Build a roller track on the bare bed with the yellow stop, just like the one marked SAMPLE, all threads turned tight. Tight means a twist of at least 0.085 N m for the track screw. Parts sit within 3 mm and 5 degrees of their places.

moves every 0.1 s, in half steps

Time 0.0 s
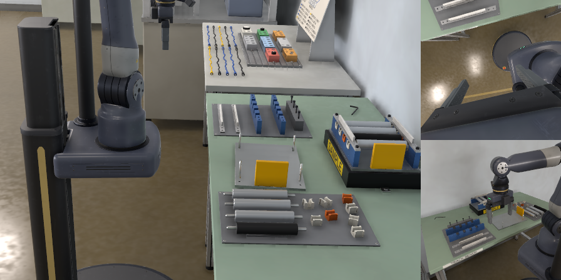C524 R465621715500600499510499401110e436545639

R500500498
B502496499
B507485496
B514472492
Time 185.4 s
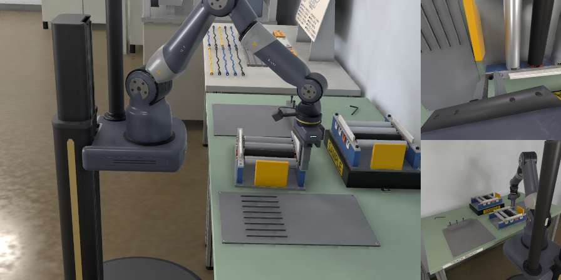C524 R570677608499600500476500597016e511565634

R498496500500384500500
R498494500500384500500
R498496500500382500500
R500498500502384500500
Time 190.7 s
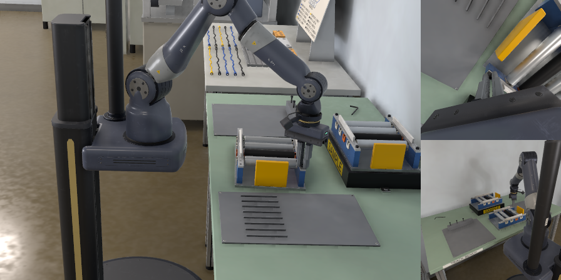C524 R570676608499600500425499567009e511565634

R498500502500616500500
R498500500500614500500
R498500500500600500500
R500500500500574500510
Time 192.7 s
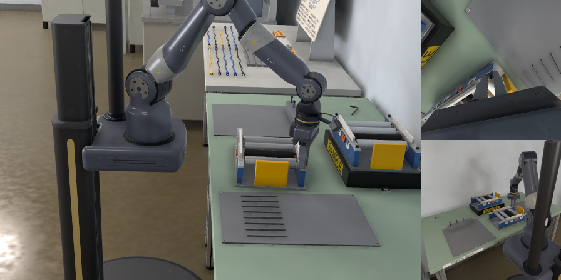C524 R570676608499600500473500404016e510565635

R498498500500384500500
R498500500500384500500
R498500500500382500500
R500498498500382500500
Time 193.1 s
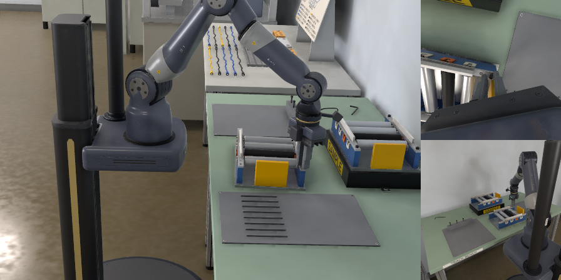C524 R570676608499600500556501417016e510565634

R500498498500382500500
R498500500500382500500
R498500500500384500500
R498498500500382500500
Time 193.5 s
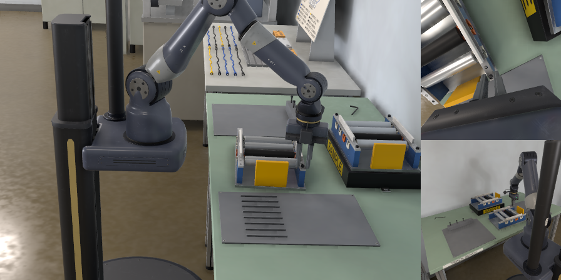C524 R570676608499600500599501490016e511565634

R498498500500384498500
R498498500500386498500
R498498500500400500500
R498500500500422500484
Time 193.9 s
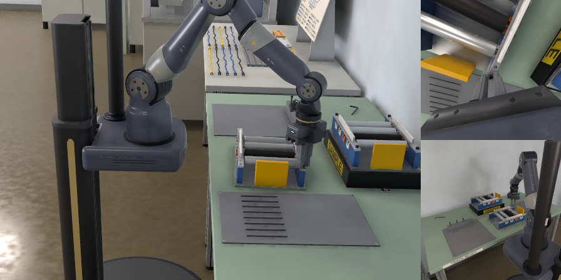C524 R570676608499600500575501566016e510565634

R498500500500454500500
hold
hold
hold
hold
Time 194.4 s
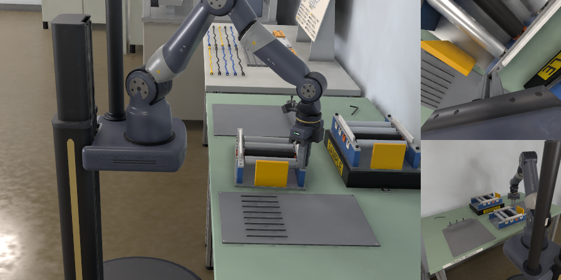C524 R570676608499600500560501580009e510565634

R498498500500532500500
R498498500500566500500
R498498500500592500500
R498498500500608500500
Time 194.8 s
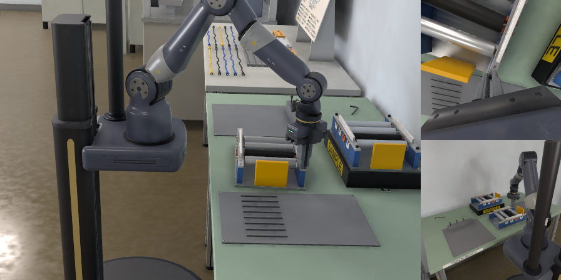C524 R570676608499600500588501548009e510565634

R498498500500614500500
R498498500500616500500
R498498500500618500500
R498498500500618500500
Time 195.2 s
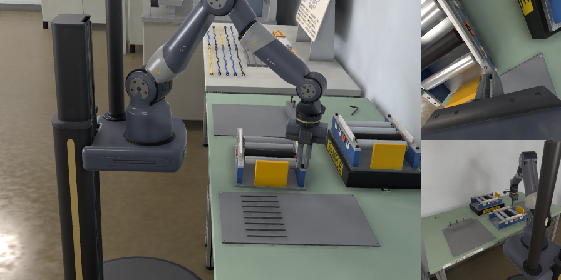C524 R570676608499600500594501465009e510565634

R498500500500618500500
R498500500500616500500
R498500500500616500500
R498500500500616500500
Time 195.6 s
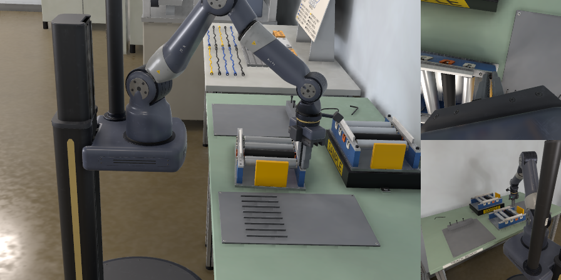C524 R570676608499600500532500405009e510565634

R498500500500616500500
R498500500500618500500
R498500500500618500500
R498500500500618500500
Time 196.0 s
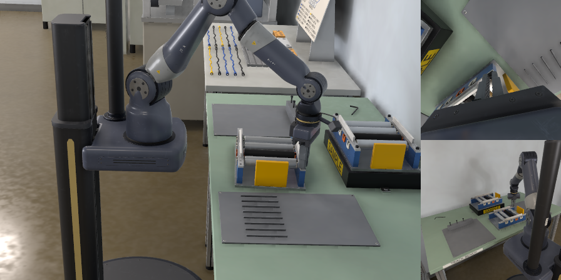C524 R570676608499600500448499415009e510565634

R498500500500616500500
R498500500500616500500
R498500500500618500500
R498500500500618500500
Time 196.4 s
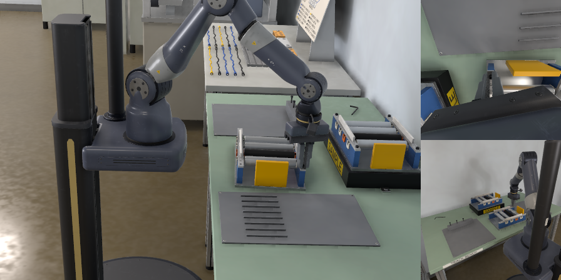C524 R570676608499600500401499485009e510565634

R498500500500616500500
R498500502500616500500
R498500502500616500500
R498500500500618500500
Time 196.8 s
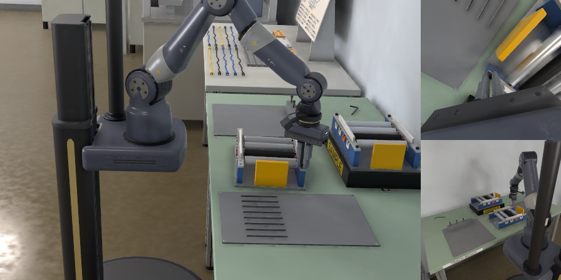C524 R570676608499600500425499566009e511565634

R498500500500618500500
R498500500500614500500
R498500500500600500500
R498500500500576500510
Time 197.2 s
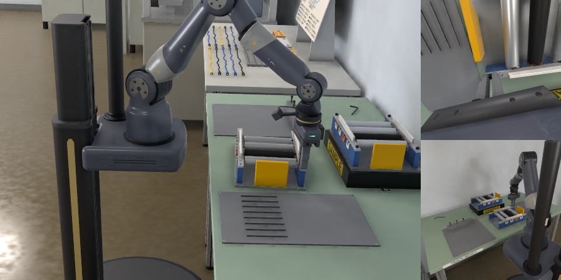C524 R570676608499600500498500600009e511565634

R498500500500514500507
R500498500500454500500
R500498500500412500500
R498498500500390500500
